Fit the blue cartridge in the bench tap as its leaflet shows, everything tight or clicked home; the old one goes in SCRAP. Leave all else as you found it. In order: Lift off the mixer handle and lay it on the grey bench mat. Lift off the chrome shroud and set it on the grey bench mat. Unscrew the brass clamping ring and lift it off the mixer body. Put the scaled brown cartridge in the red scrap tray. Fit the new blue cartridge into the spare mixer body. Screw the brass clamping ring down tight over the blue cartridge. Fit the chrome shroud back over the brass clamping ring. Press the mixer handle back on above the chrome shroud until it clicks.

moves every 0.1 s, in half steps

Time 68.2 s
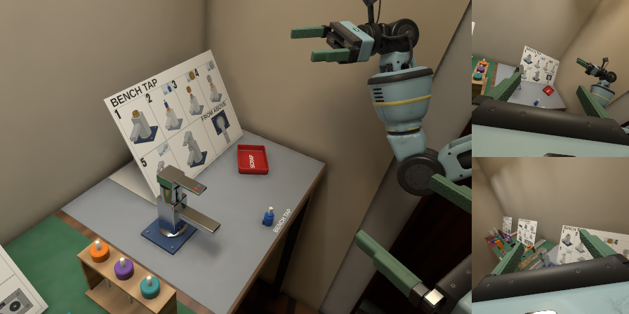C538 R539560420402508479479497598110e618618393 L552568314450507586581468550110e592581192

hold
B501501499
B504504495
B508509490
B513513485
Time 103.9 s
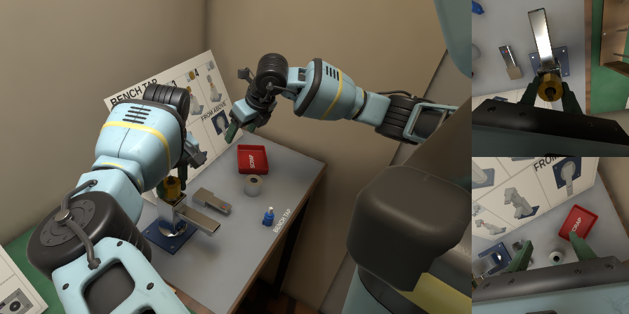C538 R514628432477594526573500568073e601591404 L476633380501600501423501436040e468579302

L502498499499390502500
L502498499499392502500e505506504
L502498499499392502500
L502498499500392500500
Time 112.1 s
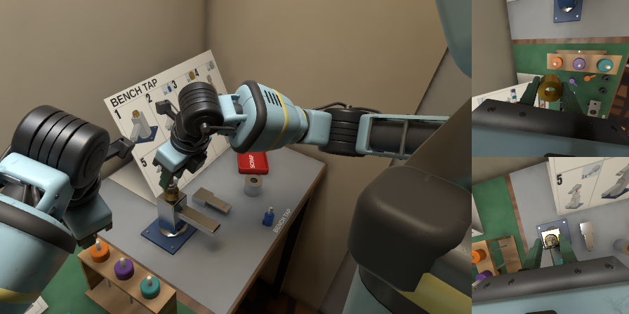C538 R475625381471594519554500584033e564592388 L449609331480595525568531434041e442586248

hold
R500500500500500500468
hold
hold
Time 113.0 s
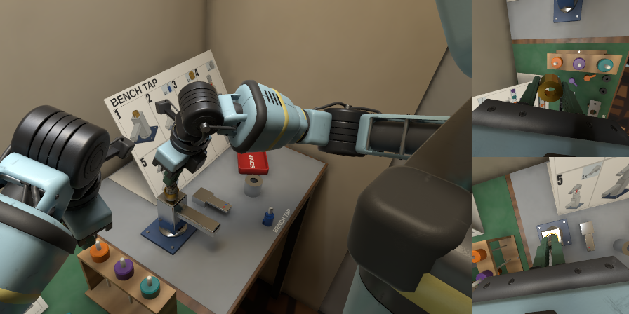C538 R475624381471594519554500584007e563592389 L449609331480595525568531434041e442586248

R506448508
R517454521500504500500
R537468547500508500500
R555490573500512500500e551506533
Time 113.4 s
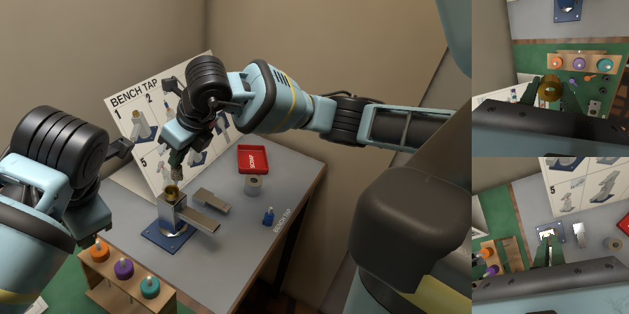C538 R479614386471594520557500582007e566587393 L448609331480595525568532434041e442586248

R562510583498514499500
R564522584498514499500
R562528583500514500500
R561538581501514498500
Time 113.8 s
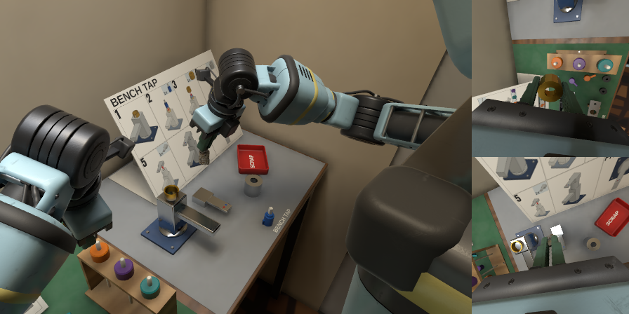C538 R493618404473594522565501576007e581590399 L449609331480595525568532434041e442586248

R559542580501514498500
R559544580500514500500
R559546580500514500500
R559548578502514501500
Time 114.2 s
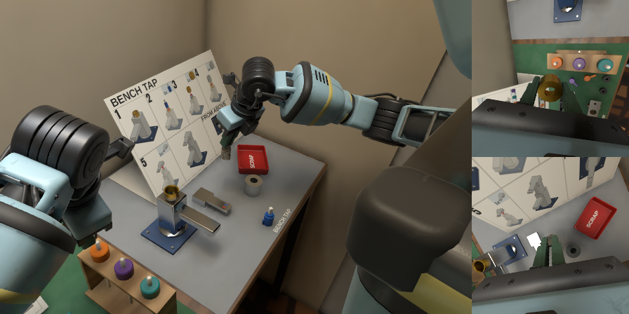C538 R507627422476594525573500569007e594592402 L449609331480595525568532434041e442586248

R557546578502514501500
R557546578500514500500
R557542580500512500500
R556540577502512501500
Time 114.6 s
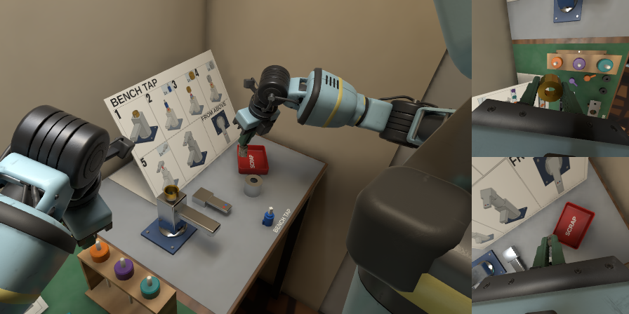C538 R520637439479594527579500561007e605593403 L449609331480595525568532434041e442586248

R547532569502512501500
R538522552502508501500
R519510528
R506502510500502500500
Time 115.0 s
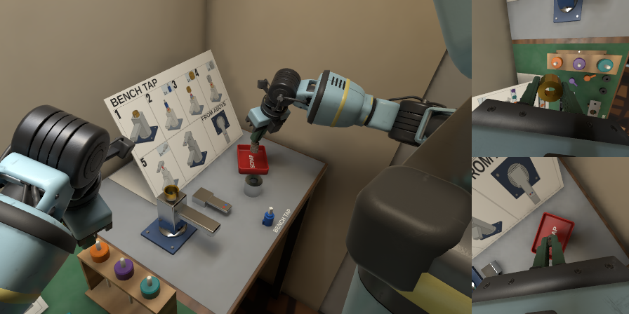C538 R528642450480593530583500556007e609593403 L449609331480595525568532434041e442586248

hold
hold
hold
R501524498
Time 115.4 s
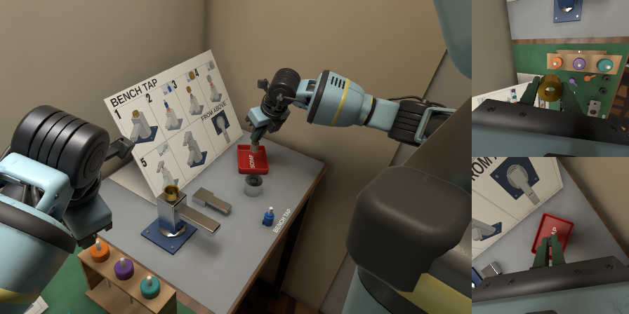C538 R528643450480594530583500556007e609593403 L449609331480595525568532434041e442586248

R501546498
R500550500
R499540502500500500525
R500524500
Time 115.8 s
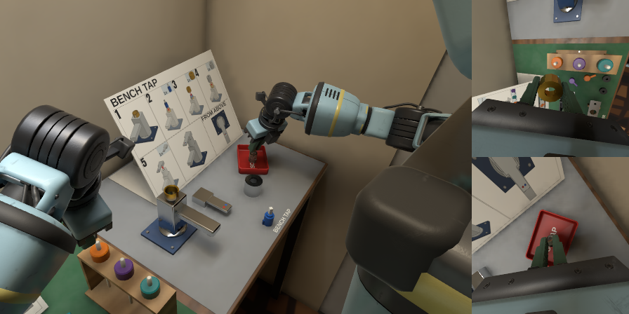C538 R528653450481594529583500556018e608596402 L449609331480595525568532434041e442586248

hold
hold
hold
hold
R501472496500498500500
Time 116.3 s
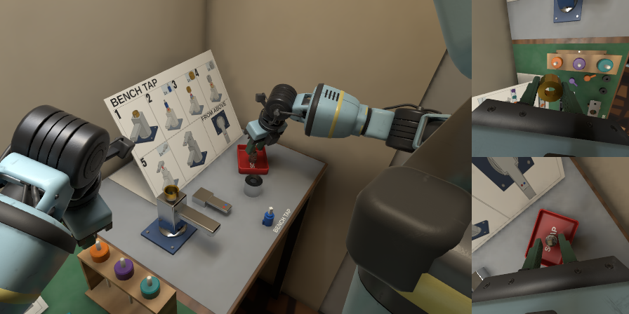C538 R528653450481594529583500556032e608597402 L449609331480595525568532434041e442586248

R504444486499496498500
R510446455496488493500
R515466423493480488500
R516480405492476485500
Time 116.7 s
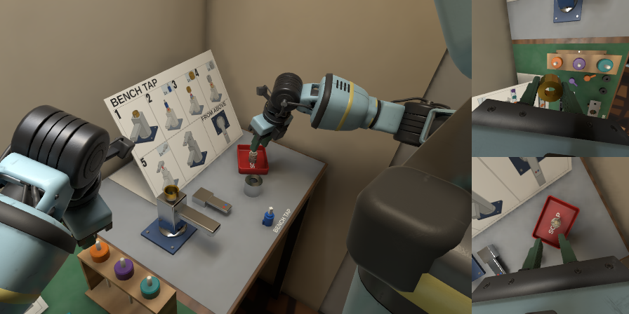C538 R530642438484596524576497565032e612594403 L449609331480595525568531434041e442586248

R512484402490474485500
R509488399488472484500
R507492398488472484500
R505498398487472486500
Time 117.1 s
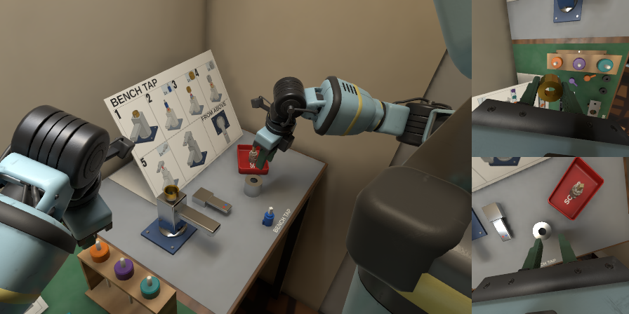C538 R532640416490599514561495579032e613594403 L449609331480595525568531434041e442586248

R508504396487472486500
R510510397487472486500
R511514406487474488500
R513516423488478491500
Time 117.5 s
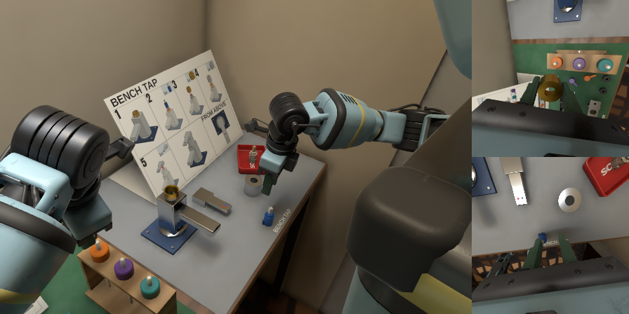C538 R534642395498600503544498590032e611596402 L449609331480595525568532434041e442586248

R512514441491484494500
R507508467495490496500
hold
R500502500
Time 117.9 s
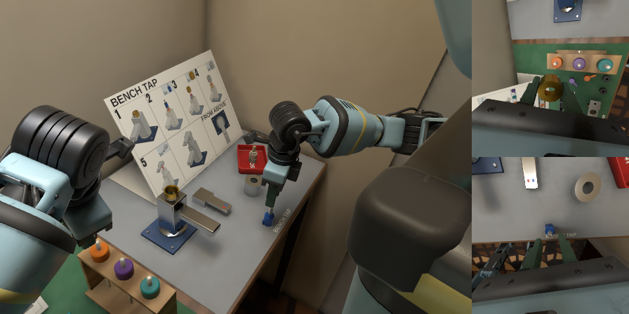C538 R535644389500600500538500593032e610598401 L449609331480595525568532434041e442586248

hold
hold
hold
R503500497500510500500
R504500495500522500500
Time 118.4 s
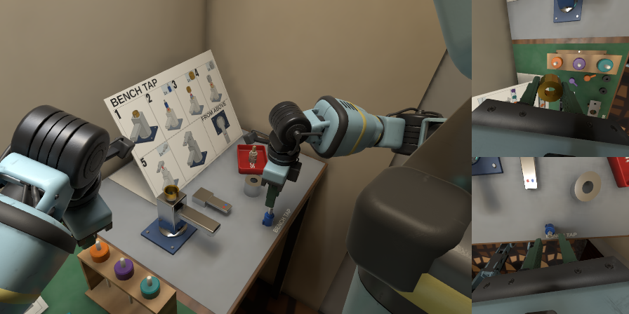C538 R535644389500600500540500591032e610598401 L449609331480595525568532434041e442586248

R503500497500548500500
R501498498498572499500
R501500498498582499500
R500500500500582500500e500508494
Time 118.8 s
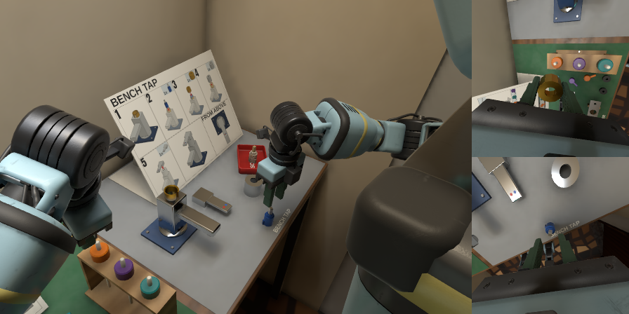C538 R535644388500600500578500562032e611602399 L449609331480595525568532434041e442586248

R500500500500568500500
R500500500501550498500
R500502500501526498500
R499498502500508500500
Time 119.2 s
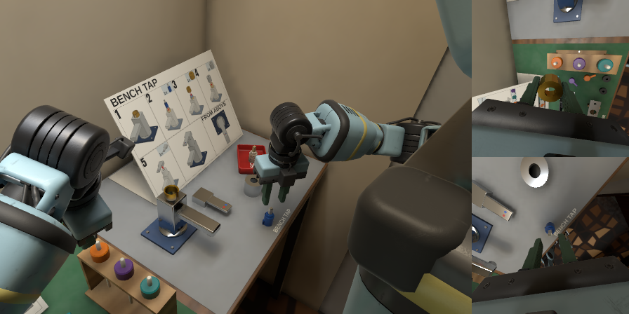C538 R535644388500600500596500529032e610603398 L449609331480595525568531434041e442586248

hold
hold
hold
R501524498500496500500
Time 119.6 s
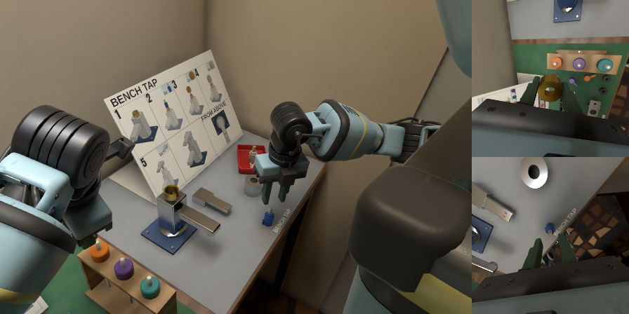C538 R535644389500600500596500528032e610603398 L449609331480595525568532434041e442586248

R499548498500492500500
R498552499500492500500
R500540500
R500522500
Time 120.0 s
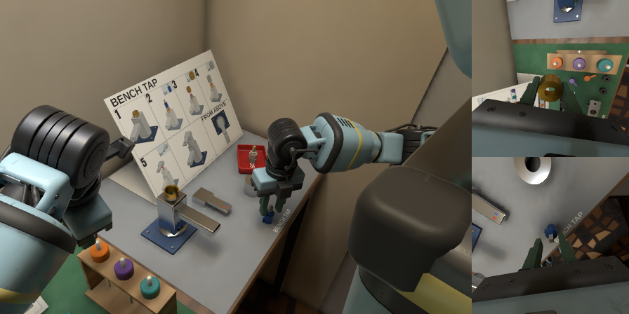C538 R535654389500600500595500532032e611605396 L449609331480595525568532434041e442586248

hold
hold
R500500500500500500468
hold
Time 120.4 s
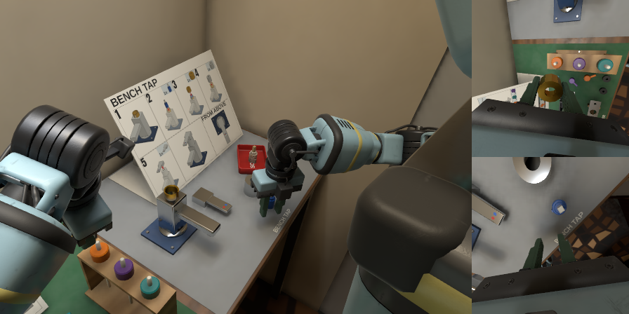C538 R535655388500600500595500533023e611606395 L449609331480595525568532434041e442586248

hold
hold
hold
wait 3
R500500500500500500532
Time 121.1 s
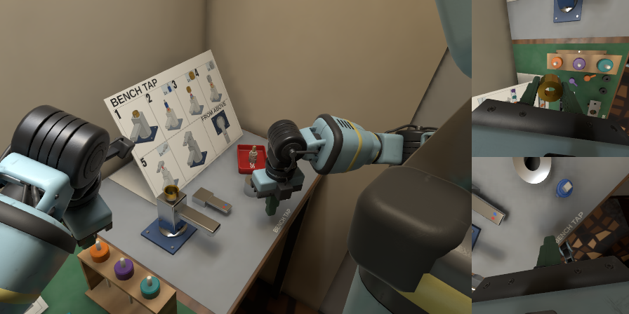C538 R535655388500600500595500533000e611606395 L449609331480595525568532434041e442586248

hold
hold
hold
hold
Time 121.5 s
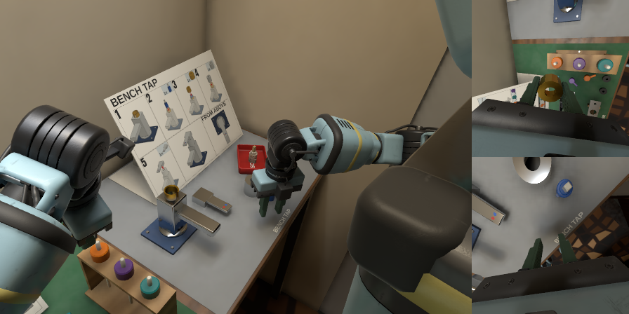C538 R535655388500600500595500533032e611606395 L449609331480595525568532434041e442586248

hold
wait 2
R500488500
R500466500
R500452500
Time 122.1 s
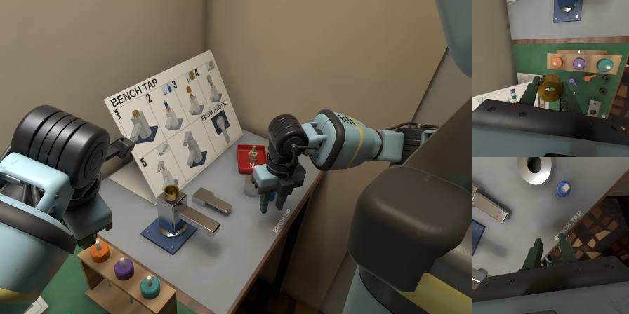C538 R535650388500600500595500533032e611605396 L449609331480595525568532434041e442586248

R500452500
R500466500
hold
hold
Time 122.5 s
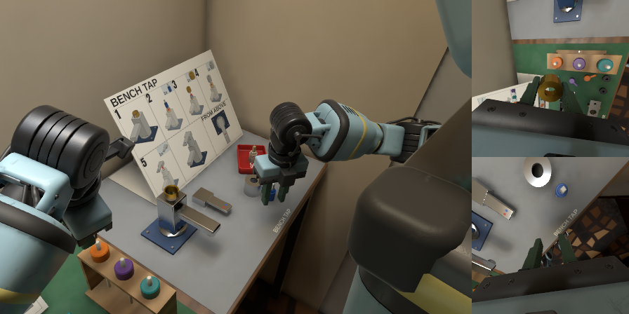C538 R535644388500600500595500532032e610603398 L449609331480595525568532434041e442586248

hold
R503500513500490500500
R507502529500478500500
R510500540500472500500
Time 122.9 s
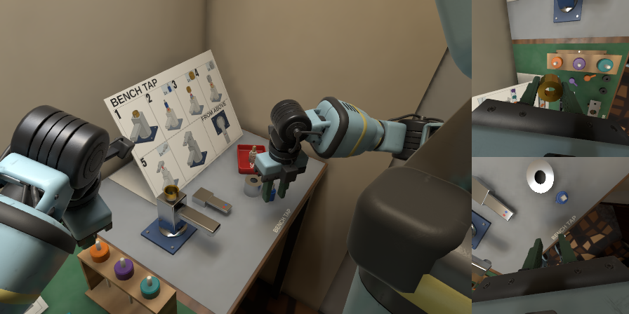C538 R536644392500600500591500542032e611601399 L449609331480595525568532434041e442586248

R510498546500470500500
R512494549500468500500
R510492548500466500500
R508494548500466500500
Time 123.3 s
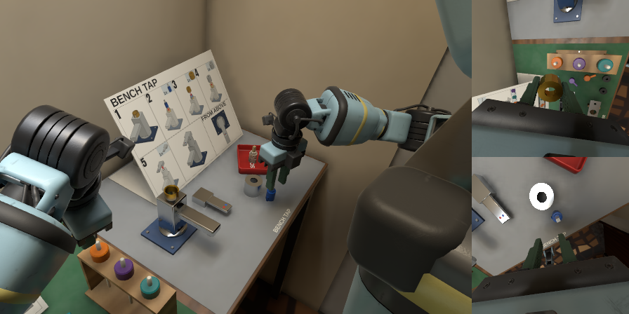C538 R538643403500600500577500563032e614596401 L449609331480595525568532434041e442586248

R506498547502468501500
R503506540502474501500
R500508531499482502500
R500506516499490502500
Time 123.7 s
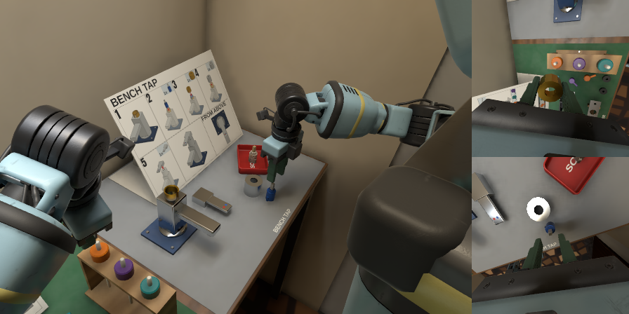C538 R539644411500600500565500576032e615594403 L449609331480595525568532434041e442586248

hold
hold
hold
R499498496512500501500
R500498492524500502500
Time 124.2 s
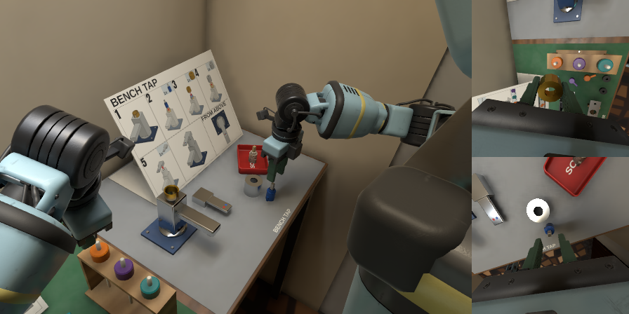C538 R539644411499600503564498576032e616594403 L449609331480595525568532434041e442586248

R501498490532500505500
R503500490533500507500
R502502492529500506500
R500504494523506506500
